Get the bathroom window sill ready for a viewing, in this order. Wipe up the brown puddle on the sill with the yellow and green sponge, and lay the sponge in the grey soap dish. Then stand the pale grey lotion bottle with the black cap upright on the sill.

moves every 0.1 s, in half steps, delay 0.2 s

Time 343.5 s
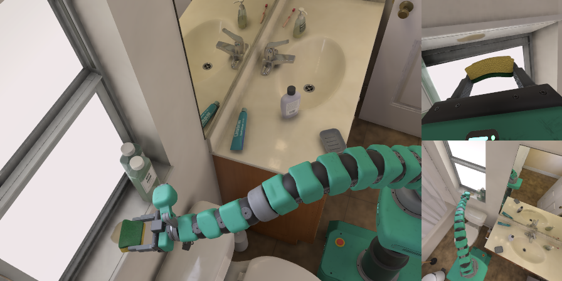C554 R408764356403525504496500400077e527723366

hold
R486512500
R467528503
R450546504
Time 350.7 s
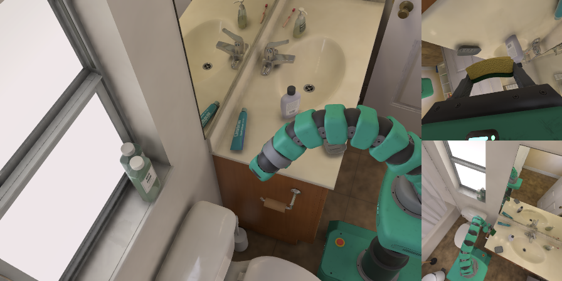C554 R544815462554553565427492567077e537725414

R576520537495536497500
R576520537494536499500
R576522537494536501500
R575522535496536500500e529518582
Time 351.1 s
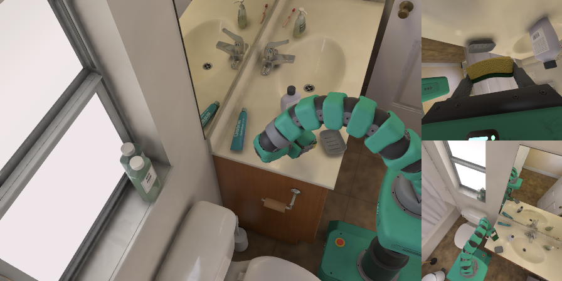C554 R561820471570555545448496585077e542730433

R573520534496534500500e528520576
R570520531496534500500
R562518524496530500500
R548512518498522499500
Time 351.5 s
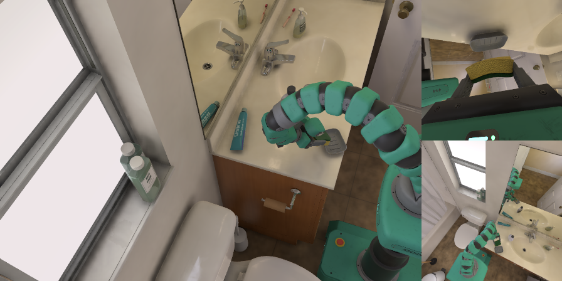C554 R575825478579556526470499595077e550734451

R531506514500514500500
R515502507500508500500
hold
hold
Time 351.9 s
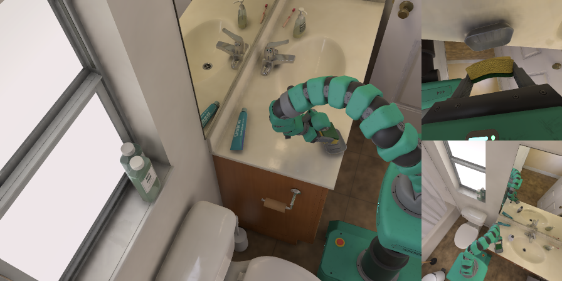C554 R583827481581556515482500598077e555736458

R514510504
R528522508
R536530510
R533534511
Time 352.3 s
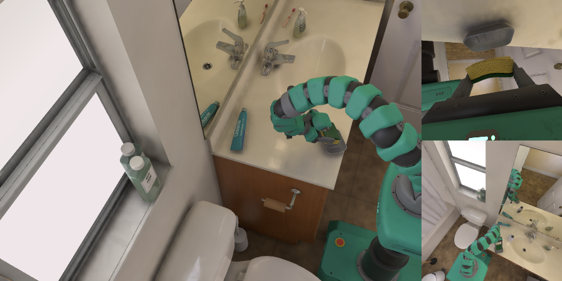C554 R587831482582556515482500598077e557739460

R527536510
R518534504
R513528501
R509524501500500500525
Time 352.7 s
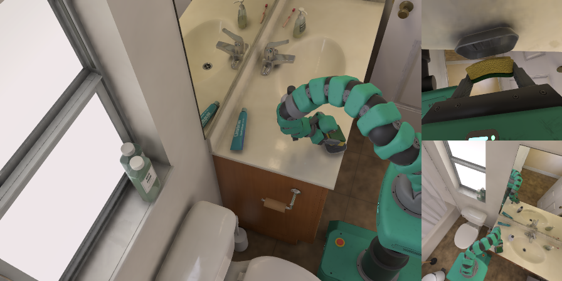C554 R592838484582556515482500598077e559745464

hold
R500502500
hold
hold
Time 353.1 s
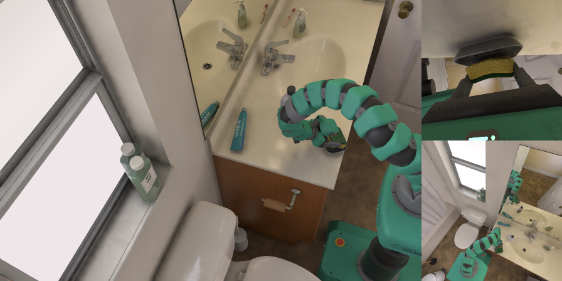C554 R593842484582555515482500598102e558748464

hold
hold
hold
R498474499
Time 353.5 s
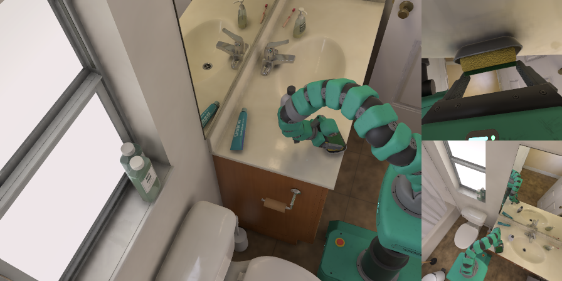C554 R593842484582556515482500598102e558748464

R496450500500498500497
R489436507503490499500
R482434515506482494500
R479448522510474492497
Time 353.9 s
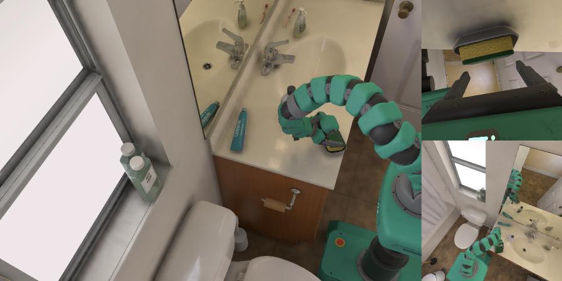C554 R591833485581556518478499598099e561740463

R476470527511468493493
R473478528511466493500
R473478528511466490497
R472478530512466491500
